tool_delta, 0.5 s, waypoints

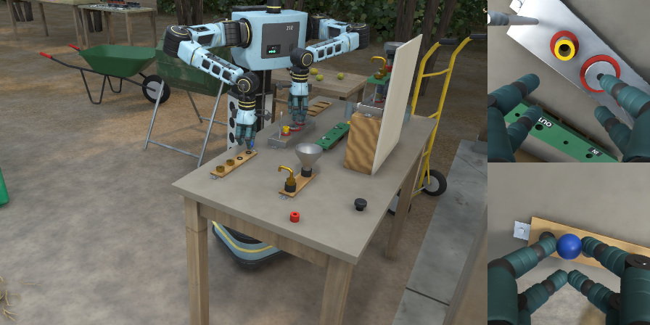R 23 580 1291, 0 100 0, -29 0 -96, 20, tips 19 -17 131, 19 18 131, -19 6 127, -19 -8 128. L 225 528 1469, 0 100 -1, -10 1 99, 57, tips 19 37 131, 19 -36 131, -19 -36 131, -19 36 131. Base. Camera 1481, 1 46 89, 100 -3 0

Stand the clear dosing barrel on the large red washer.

R627380425500499450485t500508497i500487495m500499499r500501499 L320564479499500448503t500501500i500498500m500498500r500502500 B500500500
